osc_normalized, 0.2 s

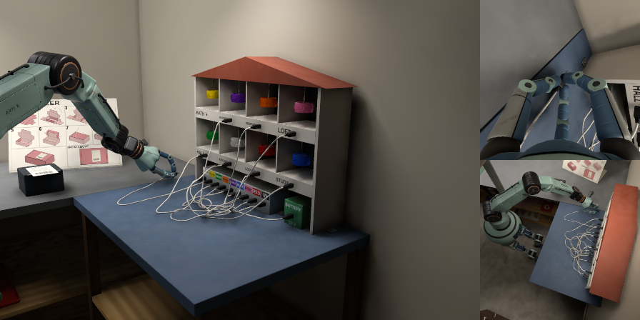R 662 363 33, 79 1 -61, 32 -86 39, 9, tips 0 -7 145, 13 8 147, -8 14 146. Base. Camera -17 -975 454, 58 78 -24, 80 -59 1

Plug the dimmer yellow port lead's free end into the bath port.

[-0.031, -0.037, 0.197, 0.001, -0.073, -0.021, 1.00, 0.000, 0.000, 0.000, 0.000, 0.000, 0.000, 0.000, 0.000, 0.000, 0.000, 0.000, 0.000]
